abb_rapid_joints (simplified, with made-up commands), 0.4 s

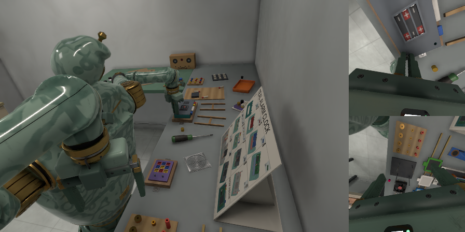R joints 147 49 -91 127 -90 120 -86, 346 -182 1081, -1 0 -100, 82 57 -1, 110. L joints 112 142 -96 137 123 -115 -87, 169 509 857, 0 0 -100, 86 -50 0, 8. Torso joints 205. Base. Camera 598 -350 1404, -39 76 -51, 91 39 -12
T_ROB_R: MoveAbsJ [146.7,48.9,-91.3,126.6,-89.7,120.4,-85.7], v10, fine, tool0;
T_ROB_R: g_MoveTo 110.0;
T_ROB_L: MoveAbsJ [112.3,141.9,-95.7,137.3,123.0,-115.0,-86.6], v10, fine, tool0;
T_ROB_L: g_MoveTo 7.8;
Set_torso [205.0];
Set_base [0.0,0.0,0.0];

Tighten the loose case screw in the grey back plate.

T_ROB_R: MoveAbsJ [146.6,48.8,-91.3,126.7,-89.7,120.3,-85.6], v10, fine, tool0;
T_ROB_L: MoveAbsJ [121.9,142.7,-98.0,137.1,127.7,-127.8,-129.5], v100, fine, tool0;
T_ROB_L: g_MoveTo 0.0;
